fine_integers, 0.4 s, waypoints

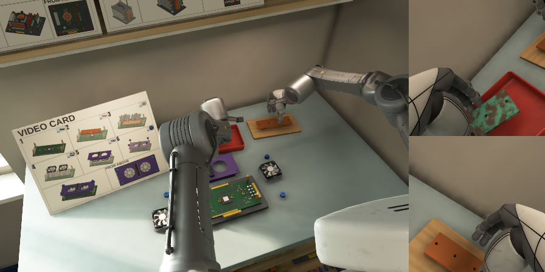R 843 -306 884, 0 0 -100, 99 -11 0, 55, tips 13 15 134, 25 87 135, 7 86 135, -11 43 72. L 831 -48 884, 1 4 -100, -97 25 0, 38, tips 14 -23 134, 26 -77 136, 7 -77 135, -11 -47 60. Base. Camera 33 223 1734, 67 -19 -72, -31 -95 -3
84302,-30637,88435,-23438,-20899,26,5526,1281,1532,13383,2526,8720,13530,675,8636,13497,-1056,4332,7157,83115,-4760,88392,-18991,24620,330,3821,1404,-2291,13396,2639,-7715,13553,688,-7749,13538,-1084,-4666,6049,0,0,0

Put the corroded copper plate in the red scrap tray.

84412,-30617,86332,-23437,-20898,28,5549,1302,1449,13364,2528,8702,13529,672,8642,13493,-1054,4332,7167,83063,-4855,85889,-18986,24617,339,2328,1403,-4587,12795,2498,-6623,13251,642,-6641,13127,-1159,-4605,6032,-1,8,0
